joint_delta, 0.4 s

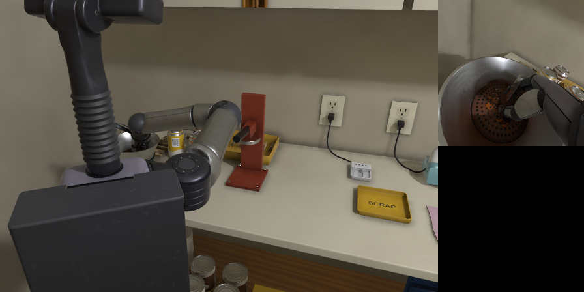R joints 103 40 70 99 -126 -60 116, 609 -75 96, 24 36 -90, 83 -56 0, 19, tips 12 22 105, 20 54 106, 6 55 105, -9 34 54. Torso joints 746. Base. Camera -572 -48 671, 86 -25 -44, -28 -96 -2

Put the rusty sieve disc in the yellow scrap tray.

R530503511501538484474485t501512497i499492498m499495498r500500497
